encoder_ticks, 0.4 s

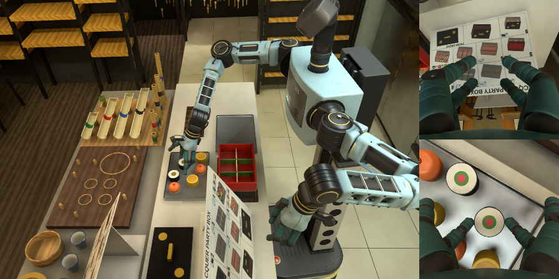R joints 85 29 -116 92 -122 45 -30, 553 -76 845, 43 17 -89, 37 -93 0, 112, tips 18 -79 125, 19 80 124, -19 32 131, -19 -31 131. L joints 92 124 -70 122 -72 90 71, 298 481 1120, 32 -12 -94, 35 94 0, 34, tips 19 25 131, 19 -25 131, -19 -25 131, -19 25 131. Torso joints 730. Base. Camera 490 948 1898, -5 -73 -68, -99 11 -5
3019,2376,731,3094,656,2560,1703,112,18,-79,125,19,80,124,-19,32,131,-19,-31,131,3091,3458,1257,3439,1230,3070,2855,34,19,25,131,19,-25,131,-19,-25,131,-19,25,131,730,0,0,2048

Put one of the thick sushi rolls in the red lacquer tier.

3038,2388,736,3120,669,2575,1696,112,18,-79,125,19,79,125,-19,26,131,-19,-25,131,3092,3458,1257,3439,1230,3070,2855,34,19,25,131,19,-25,131,-19,-25,131,-19,25,131,730,0,0,2048
